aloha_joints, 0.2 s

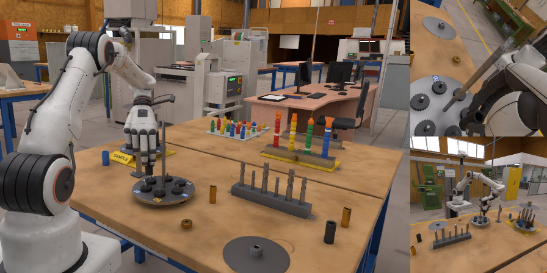R joints -10 41 72 -60 133 116, 584 32 128, -4 -3 -100, -90 -44 5, 17, tips 22 46 177, 34 85 178, 9 85 178, -15 61 79, -31 59 72. Torso joints 496. Base. Camera -402 -498 539, 91 30 -28, 32 -95 3
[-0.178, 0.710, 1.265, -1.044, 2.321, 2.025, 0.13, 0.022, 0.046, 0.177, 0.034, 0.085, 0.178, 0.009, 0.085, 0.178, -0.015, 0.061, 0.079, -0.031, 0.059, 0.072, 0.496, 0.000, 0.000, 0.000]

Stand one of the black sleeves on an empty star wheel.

[-0.168, 0.755, 1.196, -1.040, 2.338, 2.025, 0.02, 0.023, 0.064, 0.171, 0.033, 0.078, 0.176, 0.008, 0.075, 0.174, -0.015, 0.061, 0.079, -0.030, 0.059, 0.072, 0.496, 0.000, 0.000, 0.000]
